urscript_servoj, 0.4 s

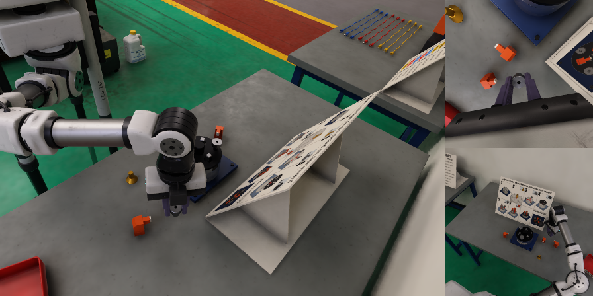R joints 46 109 -81 84 -72 100 -106, 789 -9 915, 0 0 -100, 54 84 0, 25. Torso joints 465. Base. Camera 1065 -232 1467, -44 55 -71, 70 70 12
servoj([0.7983, 1.8987, -1.4214, 1.4722, -1.2575, 1.7401, -1.8511])
rq_move(196)
set_torso([0.465])
set_base([0.000, 0.000, 0.0000])

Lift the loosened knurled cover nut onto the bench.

servoj([0.8099, 1.8867, -1.5185, 1.3507, -1.2729, 1.6826, -1.3793])
rq_move(222)
set_base([0.000, 0.000, 0.0001])
